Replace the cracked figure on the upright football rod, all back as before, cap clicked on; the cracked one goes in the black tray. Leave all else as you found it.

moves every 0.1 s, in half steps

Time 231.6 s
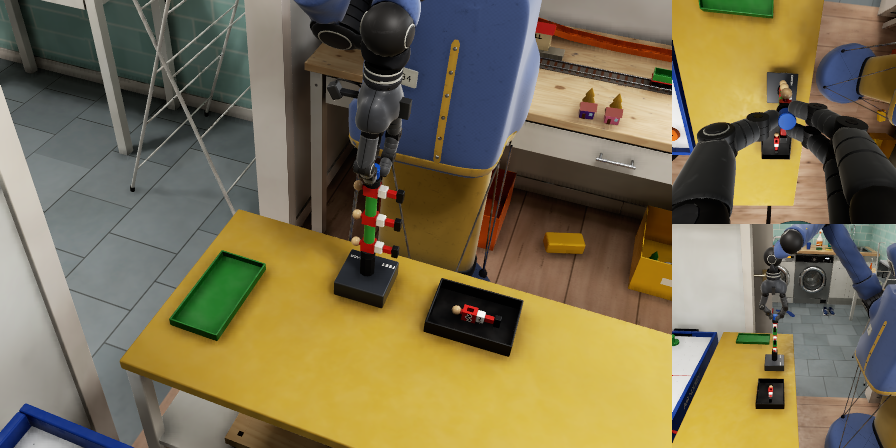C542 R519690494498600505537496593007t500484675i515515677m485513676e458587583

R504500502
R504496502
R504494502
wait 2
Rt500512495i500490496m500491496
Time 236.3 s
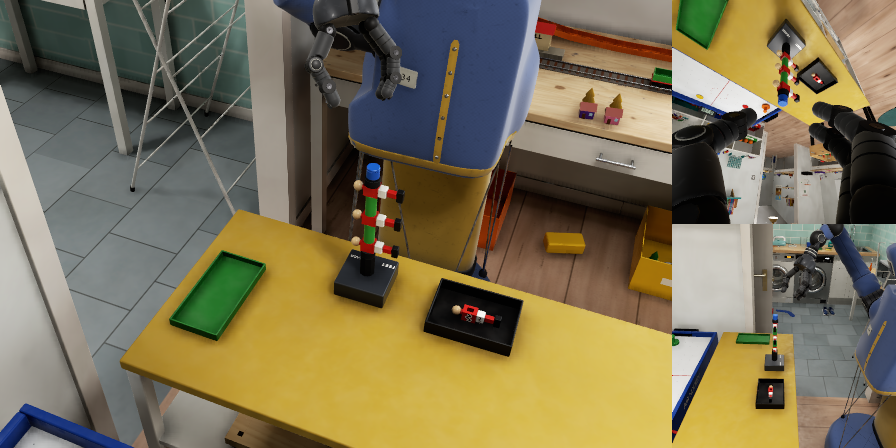C542 R512665517519582446595500533069t500453676i515545678m485545678e408603627

hold
hold
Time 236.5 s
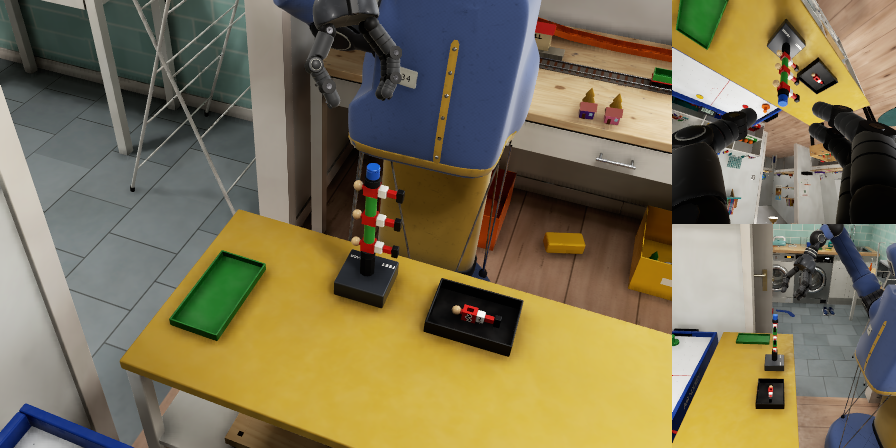C542 R512665517519582446595500533069t500453676i515545678m485545678e408603627

done
